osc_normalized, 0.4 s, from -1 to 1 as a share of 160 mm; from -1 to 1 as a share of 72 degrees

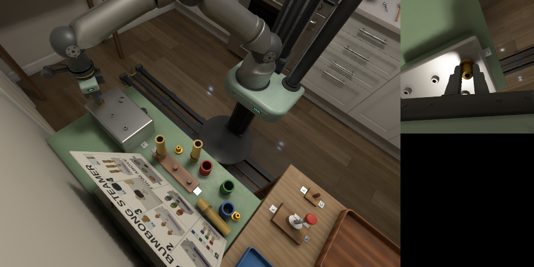R 630 -290 121, 0 0 -100, -34 -94 0, 18. Camera 759 230 713, -42 -26 -87, -68 73 11

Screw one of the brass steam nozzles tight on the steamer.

[0.000, 0.000, 0.000, -0.001, 0.000, -0.519, 1.00]
